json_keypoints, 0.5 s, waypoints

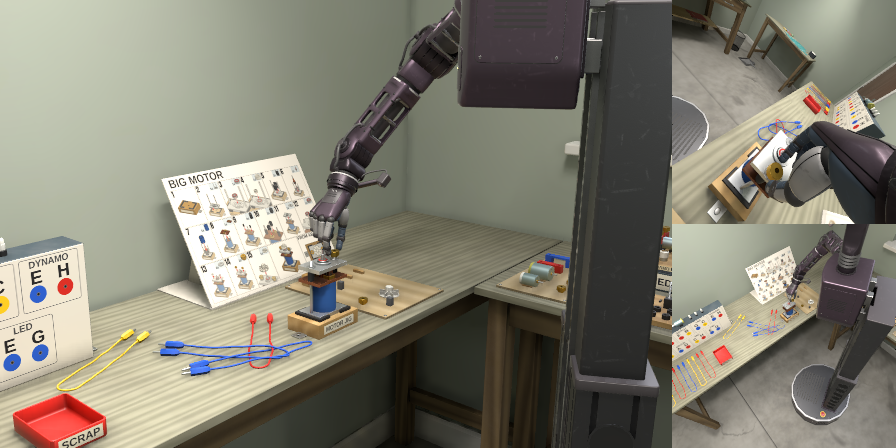R 374 -309 156, 0 0 -100, 34 94 0, 15, tips 13 20 104, 13 59 105, 5 36 62, -9 34 55, -18 33 50. Base. Camera 66 1108 599, 20 -94 -26, -98 -21 0
{"arm": {"points": [373.8, -309.1, 276.4, 367.9, -325.6, 156.4, 379.8, -293.0, 156.4], "thumb": [12.9, 20.1, 104.4], "index": [12.8, 58.6, 105.3], "middle": [5.1, 36.2, 61.8], "ring": [-8.6, 34.5, 54.6], "little": [-17.9, 32.8, 49.8]}, "base": [0.0, 0.0, 0.000]}

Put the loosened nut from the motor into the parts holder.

{"arm": {"points": [371.5, -307.9, 275.9, 354.7, -308.4, 155.8, 389.4, -307.9, 156.0], "thumb": [13.1, 20.8, 104.6], "index": [12.9, 57.8, 105.3], "middle": [4.8, 36.7, 61.6], "ring": [-8.6, 33.5, 55.6], "little": [-17.4, 32.8, 49.6]}}
